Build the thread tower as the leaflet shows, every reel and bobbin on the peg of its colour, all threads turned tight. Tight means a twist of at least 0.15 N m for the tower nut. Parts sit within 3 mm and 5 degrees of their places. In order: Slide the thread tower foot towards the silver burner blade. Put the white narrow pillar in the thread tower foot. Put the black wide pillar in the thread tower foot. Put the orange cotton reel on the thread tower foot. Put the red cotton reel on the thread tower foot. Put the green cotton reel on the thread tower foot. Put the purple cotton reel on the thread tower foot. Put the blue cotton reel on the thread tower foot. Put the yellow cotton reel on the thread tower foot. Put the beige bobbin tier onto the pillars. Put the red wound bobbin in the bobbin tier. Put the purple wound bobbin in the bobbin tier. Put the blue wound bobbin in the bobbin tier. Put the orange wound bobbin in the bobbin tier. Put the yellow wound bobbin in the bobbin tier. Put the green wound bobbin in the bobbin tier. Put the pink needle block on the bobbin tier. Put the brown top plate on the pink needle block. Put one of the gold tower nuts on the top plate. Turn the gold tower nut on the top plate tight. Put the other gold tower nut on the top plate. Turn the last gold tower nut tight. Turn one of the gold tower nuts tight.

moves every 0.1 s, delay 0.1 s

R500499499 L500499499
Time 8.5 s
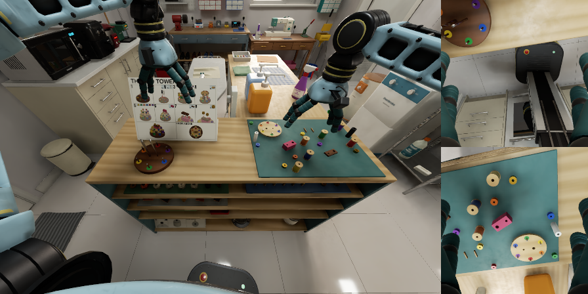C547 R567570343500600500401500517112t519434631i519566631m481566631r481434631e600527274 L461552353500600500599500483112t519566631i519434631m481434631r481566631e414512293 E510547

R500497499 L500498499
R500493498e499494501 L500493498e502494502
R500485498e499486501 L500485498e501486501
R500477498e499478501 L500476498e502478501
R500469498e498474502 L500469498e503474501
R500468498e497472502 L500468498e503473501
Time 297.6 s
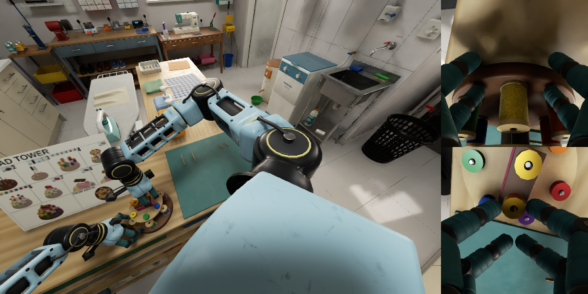C550 R431637306501600500425500566021t518481631i519518631m481509627r481490628e492560346 L411664282521594529419500559060t519538631i519462631m481462631r481538631e402570203 E440550

R499499500500494500500t501500500i500499500m500504502r500496502
R504500497500527500500t500508496i500487495m500490496r500510496
R507500495500554500500t500515493i500477489m500479489r500521490 Lm500511500
R509500492500569500500e505505502
R507500490500576500500i500478490m500487494r500513494e502506500
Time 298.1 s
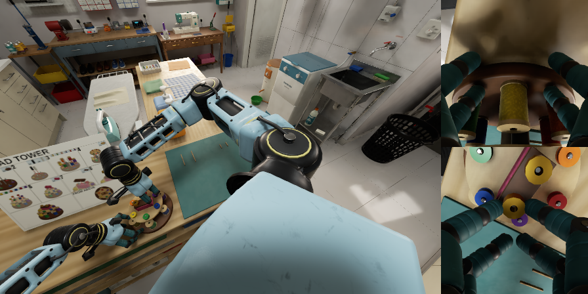C550 R431637306501600500422500562016t518484630i519516631m481506628r481494628e492560346 L411664282521594529419500559060t519538631i519462631m481462631r481538631e402570203 E440550

R505499488500578500500t501513495i500480491m500489495r500511495e500505499
R501500487500577500500t501512495i500482492r500510495e498506498
R498500488500575500500t500511496m500490496r500509496e495507496 Lr500490500
R498500492500549500500t500506498i500491497m500495498r500505498
R500499499500505500500t499500500i500499500m500500499r500501500
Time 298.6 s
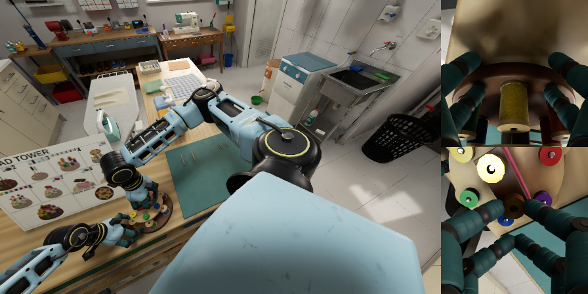C550 R433637301501600500517500599014t519484630i519515630m481506628r481494628e492563345 L411664282521594529419500559060t519538631i519462631m481462631r481538631e402570203 E440550

R502500505500463500500t500498500i500502500m500502500r500498500 Lm500510500
R501500510500437500500t500497500i500503500m500503500r500497500
R499500512500426500500e501492502
R496500512500423500500e499491501
R494500511500423500500t500501500m500505500r500495500e499491501
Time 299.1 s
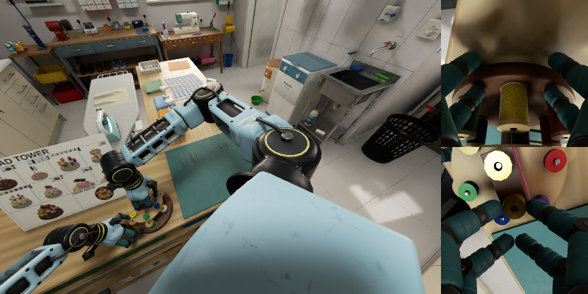C550 R433637303501600500480500598021t518481630i519518631m481509628r481491628e492562346 L411664282521594529419500559060t519538631i519462631m481462631r481538631e402570203 E440550

R492500508500425500500t500500501m500507502r500493502e495494498
R493500506500439500500t501503501i500496500m500505503r500495503e495495498
R495500503500461500500t501504500e496498498
R499499500500494500500t500503499i500495499m500498500r500501500e500500500
R504499497500528500500t500509497i500486495m500487495r500513495
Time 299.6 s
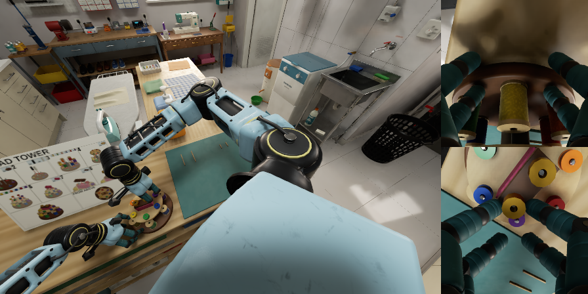C550 R430637307501600500409500542018t519483631i519517631m481515631r481485631e491559346 L411664282521594529419500559060t519538631i519462631m481462631r481538631e402570203 E440550

R507500495500554500500t500514494i500478490m500479490r500520490
R508500492500569500500i500480491m500483492r500517492e503505501
R507500490500575500500t500513495m500490495r500510495e501504500
R505499488500578500500t500511496i500483493m500492497r500508497e500506499
R502500488500577500500t500510496i500484493m500493497r500507497e497507497
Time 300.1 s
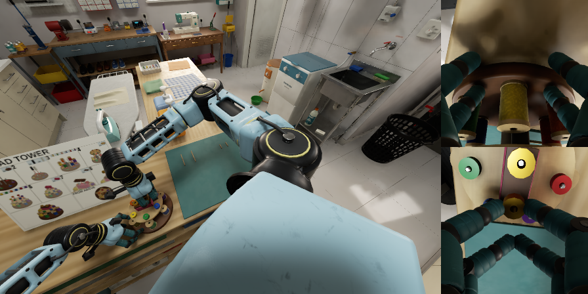C550 R432637304501600500454500589014t519485630i519515631m481506627r481494627e492561346 L411664282521594529419500559060t519538631i519462631m481462631r481538631e402570203 E440550

R499500488500575500500t500509497i500485494m500494498r500506498e496509496
R498500490500561500500i500486495m500495498r500505498e495506496 Lr500490499
R498499494500538500500t500508497i500487495
R499500497500518500500t500508498i500488496m500496499r500504499
Rt500507498i500489496m500497499r500503499
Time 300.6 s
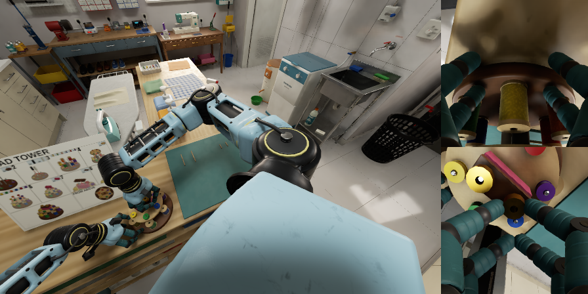C550 R432637300501600500544500590014t518484630i519515631m481506628r481494628e491564345 L411664282521594529419500559060t519538631i519462631m481462631r481537631e402570203 E440550

R500500500t500506498m500498499r500502499 Lr500492500
Rt500505498i500491496m500499499r500501499
R500500501500496500500t500504499i500494498m500500499r500501500
R501500503500478500500t500501500i500498499m500499500r500501500 Lr500493500
R503500507500456500500t500499500i500501500m500501500r500499500
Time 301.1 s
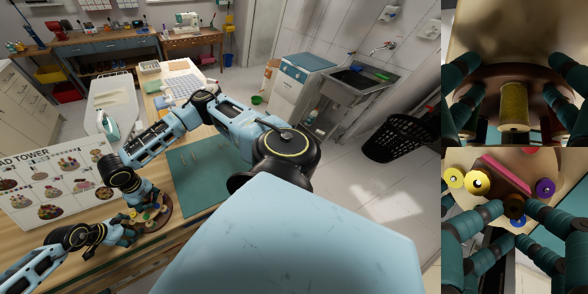C550 R432637300501600500548500588015t518484631i519515631m481507628r481493628e491564345 L411664282521594528419500559060t519538631i519462631m481462631r481537631e402571203 E440550

R502500510500438500500t500497500i500503500m500503500r500497500e503493503
R501500511500428500500t500496500i500504500m500504500r500496500e503492503
R498499512500424500500m500503500e501491502 Lr500494500
R495500512500423500500t500499500i500501500m500506501r500495501e498493500
R493500510500424500500t500501500m500507502r500494502e498494500
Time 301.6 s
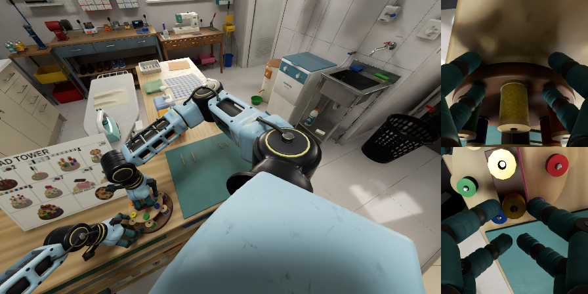C550 R433637304501600500471500596023t518480631i519519631m481510629r481490629e492562346 L411664282521594528419500559060t519538631i519462631m481462631r481537631e402571203 E440550

R492500507500430500500t500505500i500495500m500503502r500497502e495495498
R494500504500450500500t500505500 Lr500495501
R496499501500476500500t500503499i500496499m500498500r500502500
R502500498500512500500t500509496i500487494m500487495r500513495
R506500496500541500500t500514494i500479490m500480491r500521491
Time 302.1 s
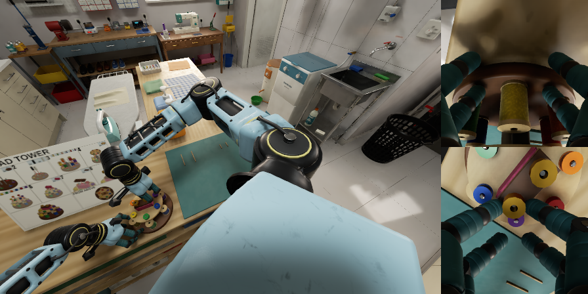C550 R430637307500600500409500542017t518483631i519517631m481515631r481486631e491560346 L411664282521594529419500559060t519538631i519462631m481462631r481537631e402571203 E440550

R508500494500562500500r500518491e503505501 Lm500509500r500495500
R508499491500572500500i500480491r500512494e503505501 Lr500496500
R506499489500576500500t500512496i500481492m500490495r500510495e500506499
R503500488500578500500t500511496i500482493m500491496r500509496e498506498
R500500488500576500500t500510496i500483493r500508496e497507497 Lr500497500
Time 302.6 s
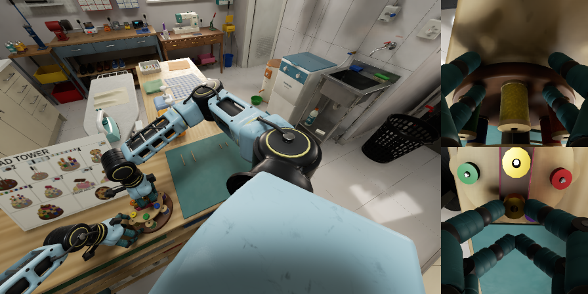C550 R433637304501600500464500593014t518485630i519515630m481506627r481495627e492561346 L411664282521594529419500559060t519538631i519462631m481462631r481537631e402570203 E440550

R498500490500566500500t500507497i500488495m500494497r500506497e495506496
R499500496500527500500t500503499i500496498m500498499r500502499
R501500502500484500500t500499500i500501500m500501500r500499500 Lm500508500
R502500508500448500500t500497500i500503500m500503500r500497500
R501500511500431500500e503493503 Lr500497500
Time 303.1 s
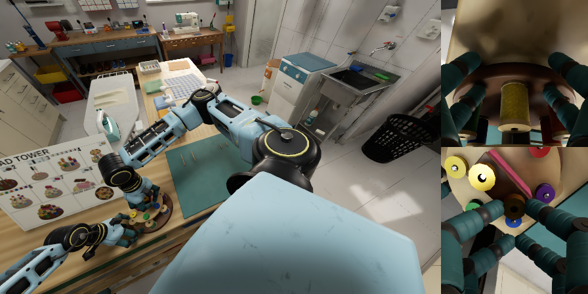C550 R433637301501600500528500596016t518484630i519516631m481507628r481494628e491563345 L411664282521594529419500559060t519538631i519462631m481463631r481537631e402571203 E440550

R498500512500424500500e501492502
R495500512500423500500i500501500e499491501
R492500510500425500500t500501500m500504501r500496501e496493499 Lr500498501
R491499508500430500500t501503500i500496500m500505503r500494503 Lm500507500
R493499504500450500500t501503500
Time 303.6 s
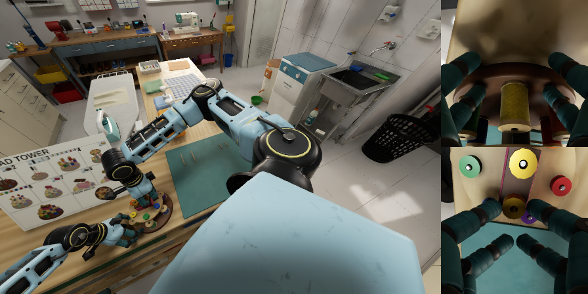C550 R432637305500600500433500574021t518481630i519519631m481510628r481491628e492560346 L411664282521594528419500559060t519538631i519462631m481463631r481537631e402571203 E440550

R497500502500476500500t500499500i500501500m500504502r500496502
R502500499500512500500t500508497i500488495m500489496r500511496
R506500496500541500500t500516492i500475487m500476487r500525487
R508500493500562500500t500522490i500468482m500470482r500531482e503503501 Lm500506500r500499500
R508500491500572500500t500519491i500471484m500479487r500521487e503504501
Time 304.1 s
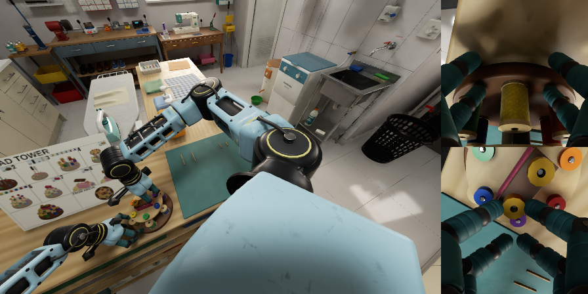C550 R431637306500600501417500556015t519484630i519515630m481506627r481494627e492560346 L411664282521594529419500559060t519538631i519462631m481463631r481537631e402570203 E440550

R506500489500576500500t500518492i500472485m500480488r500520488e501504500
R504500488500577500500t500517493i500473486m500481489r500518489e500507499
R500499488500576500500t500516494i500474487m500482490r500517490e497507497
R498499489500567500500t500512495i500480491m500486493r500513493e495506496
R499500496500528500500t500504499i500493498m500495498r500505498 Lr500500501
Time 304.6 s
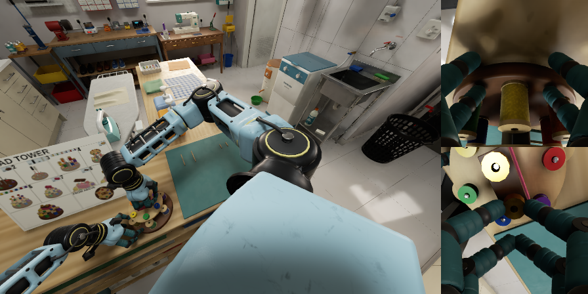C550 R433637302501600500507500600014t519485629i519515630m481506627r481495627e492562346 L411664282521594529419500559060t519538631i519462631m481463631r481537631e402570203 E440550

R501500502500484500500t500499500i500501500m500501500r500499500 Lm500505501
R502500508499448500500t500498500i500502500m500502500r500498500
R501500511499430500500e503493503
R498500513500424500500e501492502
R495500512500423500500e499491501
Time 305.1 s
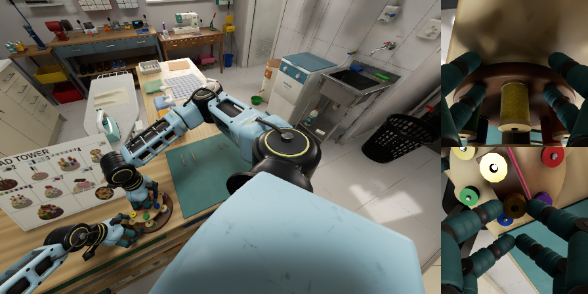C550 R433637302501600500492500600019t519483630i519518630m481508628r481493628e492562346 L411664282521594529419500559060t519538631i519462631m481463631r481537631e402571203 E440550

R492500510500425500500i500499499e497495499
R491500507500430500500t500502501i500497500m500506503r500493503e495495498
R493500504500450500500t500499501i500497501 Lm500504500r500501500
R497500502500476500500t500502500i500495499m500499501r500501501
R502500499500512500500t500513494i500480491m500482491r500519491
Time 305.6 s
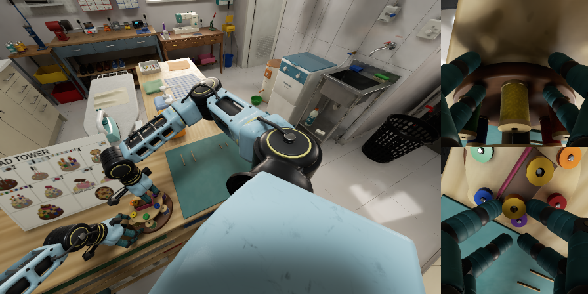C550 R430637306501600500412500547019t519482631i519517631m481512630r481489629e491560346 L411664282521594529419500559060t519538631i519462631m481463631r481537631e402570203 E440550

R506500496500541500500t500521489i500469482m500470481r500531481 Lr500501501
R508500493500562500500t500519491i500472484m500476485r500524485e503504501
R508499491500572500500t500517493i500473486m500479488r500521488e503504501 Lr500502501
R506499489500576500500t500516494i500474487m500480489r500520489e501504500
R504499488500577500500t500515494i500475487m500481489r500519489e498505498 Lm500503501
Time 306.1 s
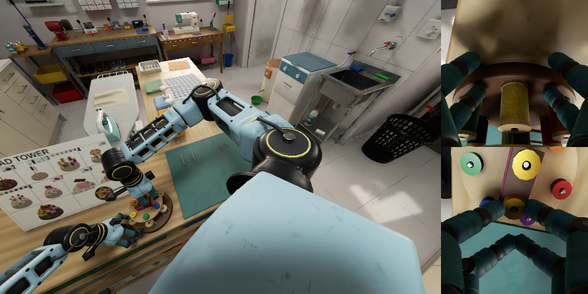C550 R432638305501600500445500584014t519485629i519515630m481506627r481495627e492561346 L411664282521594529419500559060t519538631i519462631m481463631r481537631e402570203 E440550

R500499488500576500500i500476488m500482490r500518490
R498499489500566500500t500511496i500482492m500487493r500513493
R499500495500528500500t500504499i500494498m500495498r500505498
R501499502500484500500t500499500i500501500m500501500r500499500 Lr500503501
R502500508500448500500t500497500i500503500m500503500r500497500e503494503
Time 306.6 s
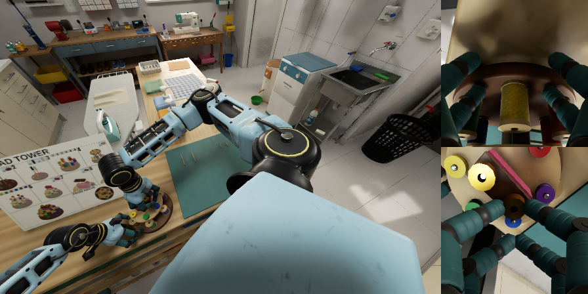C550 R432637301501600500535500594015t519484630i519515630m481506628r481495628e491563345 L411664282521594529419500559060t519538631i519462631m481463631r481537631e402570203 E440550

R501500511500431500500e504491504
R498500512500424500500e501491502 Lm500502500
R495500512500423500500t500501500e500493501
R492500510500424500500t500503500e497495499 Lr500503500
R491500508500430500500t500502501i500497501m500505503r500493503e495495498
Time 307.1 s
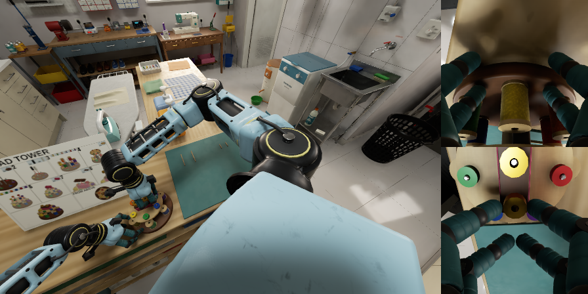C550 R432637304501600500450500587021t519482630i519519630m481509628r481492628e492561346 L411664282520594529419500559060t519538631i519462631m481463631r481537631e402570203 E440550

R493500504500450500500t500502501 Lm500502501r500504500
R496500502500476500500t500497501i500497501
R502500499500512500500t500504499i500494498m500496499r500505499 Lm500501501
R506500497500541500500t500512495i500483492m500483492r500518492
R508500493500562500500t500518492i500475487m500475486r500526486e504503502
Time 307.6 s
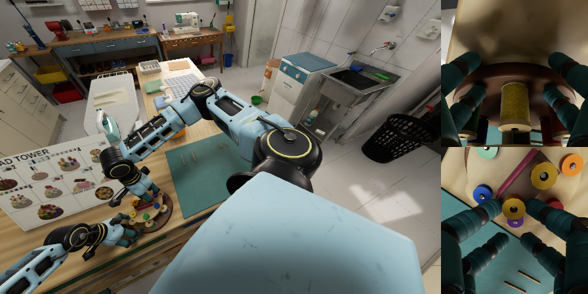C550 R430637306500600501410500544019t519482631i519517631m481513631r481487631e491560346 L411664282521594528419500559060t519538631i519462631m481463631r481537631e402571203 E440550

R508500491500572500500t500514494i500479489m500483490r500518490e503504501
R506500489500577500500t500513495i500481491m500487493r500513493e501504500
R504499488500578500500t500511496i500482492m500488495r500512494 Lm500500501r500504501
R501499488500576500500i500483493m500489495r500511495
R498500489500570500500 Lr500505501
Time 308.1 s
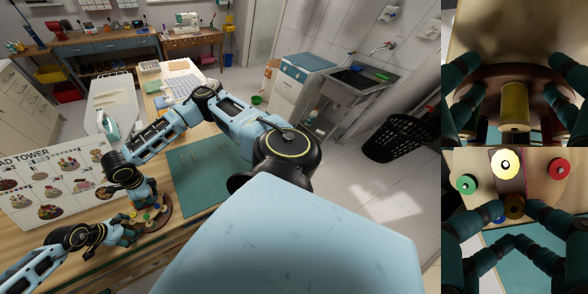C550 R433638303501600500486500599015t519484630i519515630m481506628r481495628e492562346 L411664282521594528419500559060t519538631i519462631m481463631r481537631e402570203 E440550

R498500492500549500500t500510496i500484493m500490495r500510495
R498500495500527500500t500510497i500485494m500491496r500510496
Rt500509497i500486494m500492496r500509496
R500499499r500508496
Rt500508498i500487495m500493497
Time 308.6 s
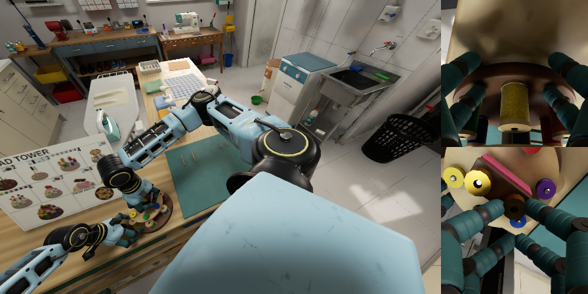C550 R432638300501600500548500588015t519485630i519516631m481506628r481495629e491565345 L411664282521594529419500559060t519538631i519462631m481463631r481537631e402570203 E440550

Rt500507498i500488495r500507497 Lm500499501r500506500
R501500502500489500500t500504499i500494498m500497499r500503499e501494502
R502500505500469500500t500500499i500499500m500499500r500500501
R503500508500449500500t500498500i500502500m500502500r500498500
R502500510500435500500t500497500i500504500m500503500r500497500
